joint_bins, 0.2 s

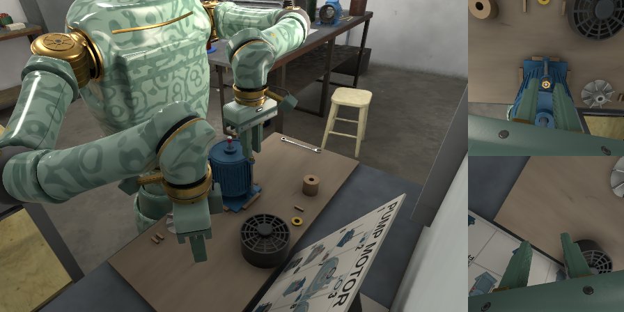R joints 75 45 -54 90 126 -139 41, 539 -302 153, -1 0 -100, -76 65 1, 39. L joints 102 1 -88 81 129 -113 -72, 469 -62 181, 0 0 -100, -17 -99 0, 19. Torso joints 284. Base. Camera 802 -494 553, -54 60 -58, 77 64 -5

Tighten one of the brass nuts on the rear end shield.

128 128 128 128 128 128 128 90 126 128 127 128 125 129 128 44 128 128 128 128
